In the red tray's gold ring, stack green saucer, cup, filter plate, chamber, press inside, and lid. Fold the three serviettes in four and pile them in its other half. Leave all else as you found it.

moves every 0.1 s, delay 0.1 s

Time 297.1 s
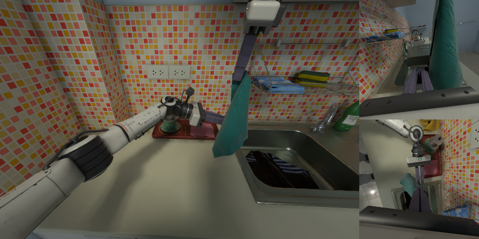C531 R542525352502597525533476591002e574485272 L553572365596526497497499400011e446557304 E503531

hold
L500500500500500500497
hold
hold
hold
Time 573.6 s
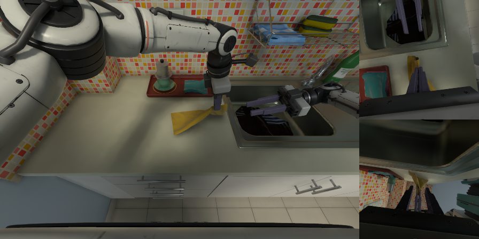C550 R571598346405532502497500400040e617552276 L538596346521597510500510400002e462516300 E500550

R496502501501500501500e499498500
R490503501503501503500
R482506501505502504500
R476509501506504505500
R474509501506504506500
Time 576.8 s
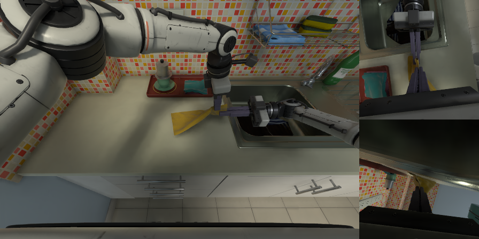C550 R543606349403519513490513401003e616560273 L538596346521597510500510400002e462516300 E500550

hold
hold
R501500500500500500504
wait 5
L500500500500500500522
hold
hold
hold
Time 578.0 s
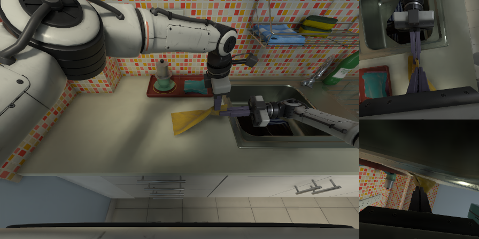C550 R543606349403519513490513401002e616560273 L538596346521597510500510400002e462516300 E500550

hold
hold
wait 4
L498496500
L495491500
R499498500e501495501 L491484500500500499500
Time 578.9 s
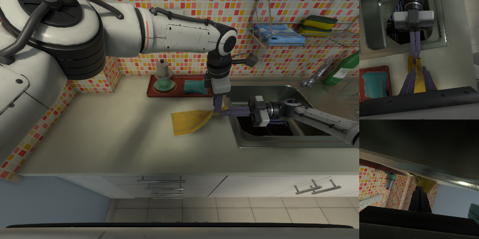C550 R543606349403519513490513401002e616560273 L537596346521597510500510400024e462516300 E500550

L488478500500500498500
R500497500502499499500 L485476500500500497500
R500497500504497498500 L484477501500500497500
R499497500507495498500 L485482502
R498497499509494497500 L486489502499500499500
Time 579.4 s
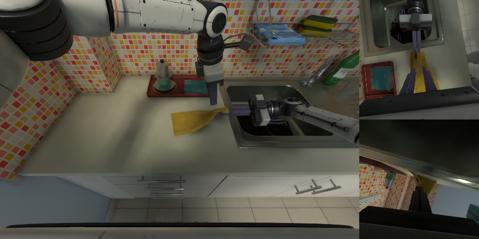C550 R543605349403521511492516402002e616558274 L531584347525596510500510401024e451508300 E500550

R498497499511493496500 L487494503e489494499
R498497500513491496500 L487497503
R497497499513491496500 L487499503500499500500
R498498499513491496500 L487500503
R498498499514491496500 L487499503
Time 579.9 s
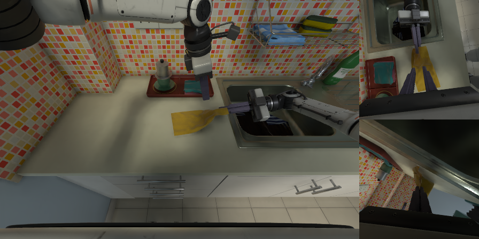C550 R542603349403526502508537407002e614557278 L523581348526596510501510400024e444505300 E500550

R498498500514491496500 L487499503500499501500
R498497500513491496500 L487499503
R498498500513491495500 L487499504500499500500
R498498500513491495500 L487499504
R498497500514491496500 L487498503
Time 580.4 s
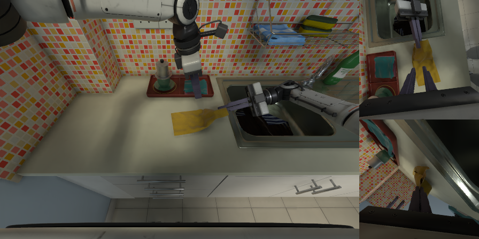C550 R541602349406534493527558423002e610555282 L516580350525596510503510401024e438505300 E500550

R498498500514491496500 L488498503500499500500
R499498500513491496500 L488499503
R499498500513492496500 L487500503
R499498500513492496500 L487499503e492497498
R499497500513491495500 L488498503500499500500
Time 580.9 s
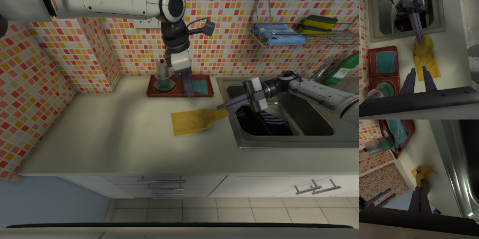C550 R540601349411544488543572446002e609553284 L509579352525596511504510401024e433505299 E500550

R499498500514491495500e499490505 L487498503
R498498501514491496500 L486499503
R498498501513491496500 L487499503
R499498501513491496500 L488499503500499500500
R499498501513491496500 L488499503
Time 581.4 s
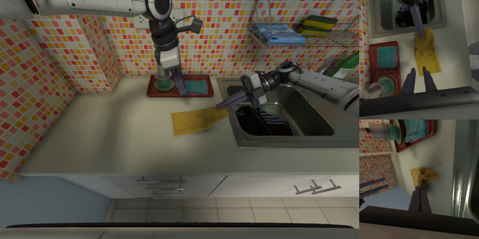C550 R539599349418555486557578475002e608548286 L502579354525596511505510401024e427504298 E500550

R498497501513492496500 L487499504500499500500
R497497501513492495500e502501498 L486499504
R496498501511493493500 L483500504499499500500
R494498500509494491500 L479500505498498500500
R490497499507496488500 L474501507498498500500
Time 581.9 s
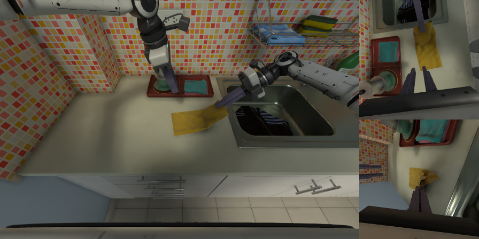C550 R538598350426566488566575503002e609547286 L494578356525596511507510401024e422504298 E500550

R487497498505498486500 L471502508498498500500e487503498
R486497498503499485500 L468503509498497500500e487503498
R485497498502500484500 L467502510497497500500e487505498
R485497497502500484500 L466503510497497500500
R485496497503500483500 L466503509497497500500
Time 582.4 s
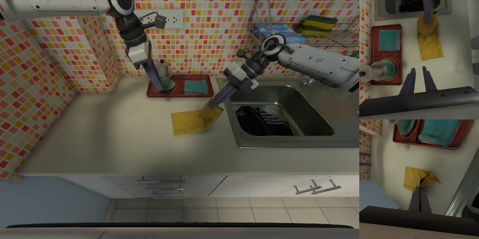C550 R531597349446584492583554512002e605538290 L478579360525596508512505401024e414507297 E500550

R485496497503500483500 L466503509498497500500
R484497498503500484500 L466503509498497500500
R482500498502500485500 L464503510498497501500
R480503497502500485500 L464504509499496501500e492503498
R478507496502500485500 L464504509499496500500
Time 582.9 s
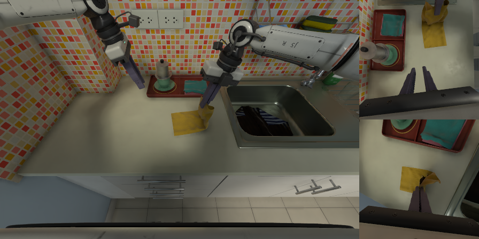C550 R522595347475597496596525514002e592528297 L458581366525597505517500401024e408512296 E500550

R476508496503500486500 L464503509500496500500
R478508497502500487500 L466504507500496500500
R482507497502500489500 L472504506500496500500
R487505498501500493500 L480503505500497501500
R492504499501500496500 L488501503500498501500
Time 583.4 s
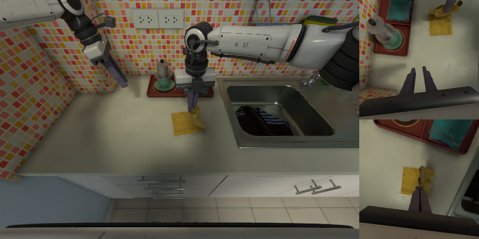C550 R510599346501600500599499514002e572524303 L440583370525597506525499403024e402515294 E500550

R497502499500500498500 L495500501
L498500500
hold
hold
hold
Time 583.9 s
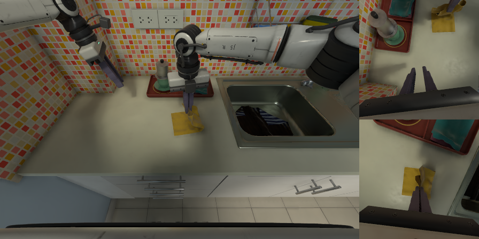C550 R508600345505600501599495515002e567524304 L436584371524597506527500404024e401515294 E500550

hold
hold
hold
R498502499501500498500
R496505498501500496500
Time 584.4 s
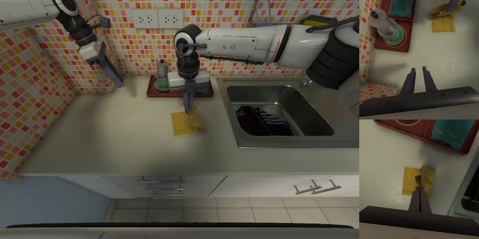C550 R508600345505600501599495515002e567524304 L436583371524597506527500404024e401515294 E500550

R494509497501500494500
R492512497501501493500
R491513496501501492500
R491514495502500490500
R492514496502500490500
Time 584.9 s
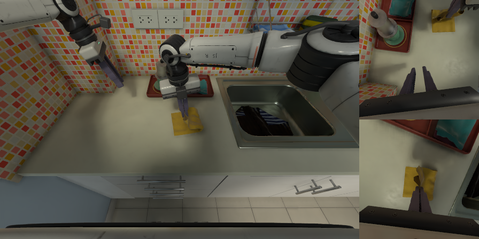C550 R504605344516599502598484514002e557526305 L436583371524597506527500404024e401515294 E500550

R494514497502500491500
R496511498501500493500
R498507499501500495500
hold
R500501500
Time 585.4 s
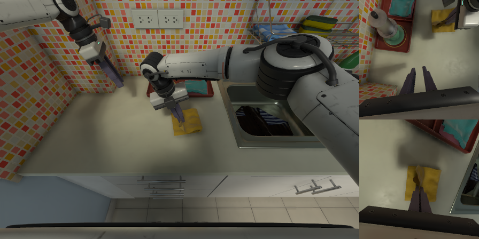C550 R502612342531595504594468513002e544530304 L436583371524597506527500404024e401515294 E500550

hold
hold
hold
R500500499500500500518
hold
hold
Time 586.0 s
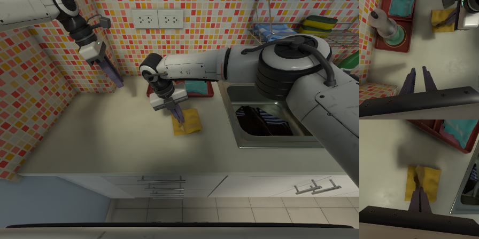C550 R502612342531595505594468513002e544530304 L436583371524597506527500404024e401515294 E500550

hold
hold
hold
hold
R498499500
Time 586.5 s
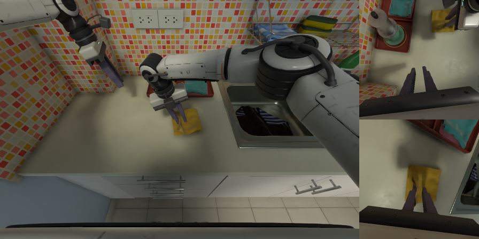C550 R502612342531595505594468513020e544530304 L436583371524597506527500404024e401515294 E500550

R494498500
R494498499
hold
hold
hold
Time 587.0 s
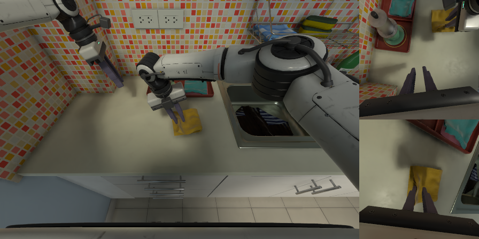C550 R500611342531595505594468513020e543530303 L436583371524597506527500404024e401515294 E500550

hold
R498499500
R496497500
R492494499499500501500
R490490499499500502500
R491485500500500503500
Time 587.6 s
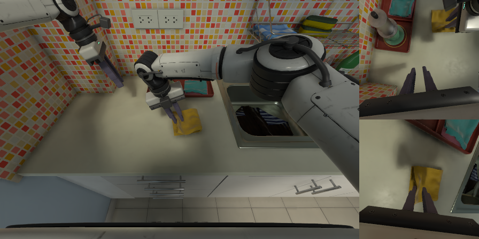C550 R498610341531595504594469513020e541529303 L436583371524597506527500404024e401515294 E500550

R493480500500500505500
R500480501499500507500
R507482503499500508520
R515486505499500507500
R522490507498500506500
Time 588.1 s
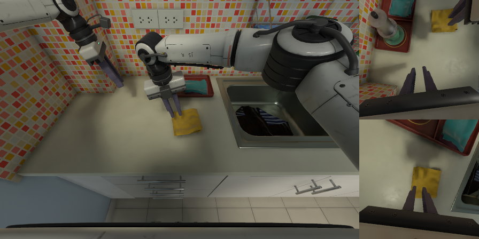C550 R496600342521598504597479513020e548524304 L436583371524597506527500404024e401515294 E500550

R524493508498500506500
R525497507499500506500
R526502506499500506500
R525506505499500506500
R523509504499500506500
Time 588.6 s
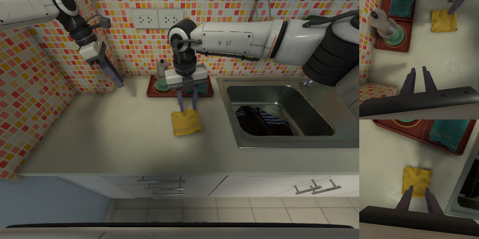C550 R510597346509600501599491514040e566523304 L436583371524597506527500404024e401515294 E500550

R521511504499500505500
R516509503499500503500
R510505502500500502500
R505502500500500501500
hold
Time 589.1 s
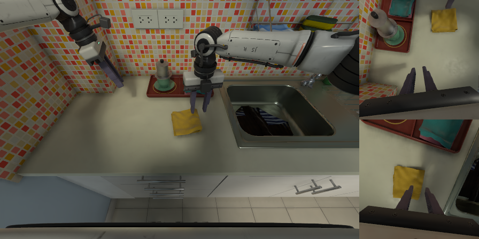C550 R519602348500600500599500514040e579526302 L436583371524597506527500404024e401515294 E500550

hold
hold
R500505500
R500510500
R499517500500501500500e498504501
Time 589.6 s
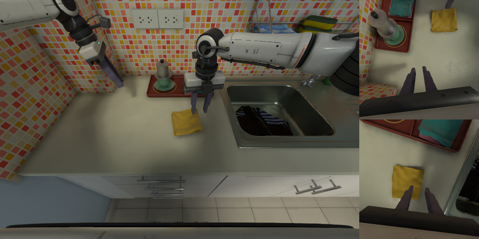C550 R520603347500600500599500514040e579527302 L436583371524597506527500404024e401515294 E500550

R499522501
R499523501
R500522500
R500517500
R500511500
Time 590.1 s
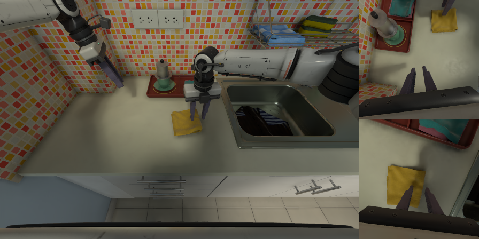C550 R520615347500600500599500513040e578532303 L436584371524597506527500404024e401515294 E500550

R500507500
R500504500
R500502500
hold
hold
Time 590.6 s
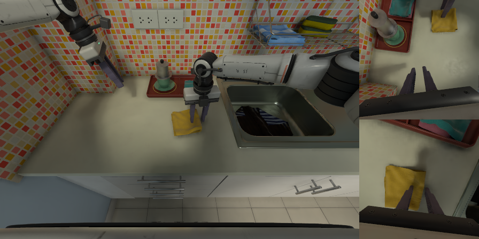C550 R520618348500600500599500513040e578534303 L436584371524597506527500404024e401515294 E500550

R500500500500500500495
hold
hold
R500500500500500500497
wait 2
R501500500500500500495
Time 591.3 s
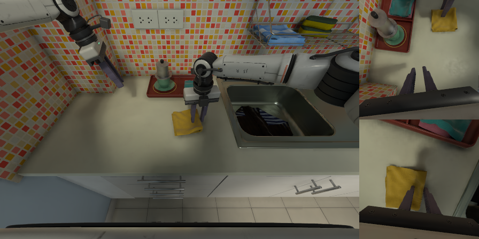C550 R519618347500600500599500513032e578534303 L436584371524597506527500404024e401515294 E500550

R499500500
R497500500500500500495
R496500499
R496500499500500500495
R495500499
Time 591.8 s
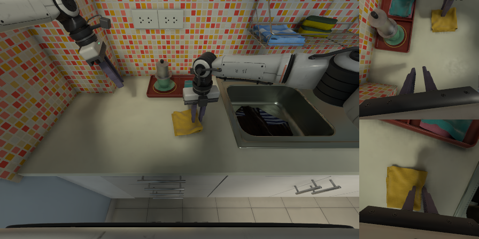C550 R519618347500600500599500513022e577534303 L436584371524597506527500404024e401515294 E500550

R495501500500500500495
R495501500
R496500499500500500496
R496500499
R497500500500500500497
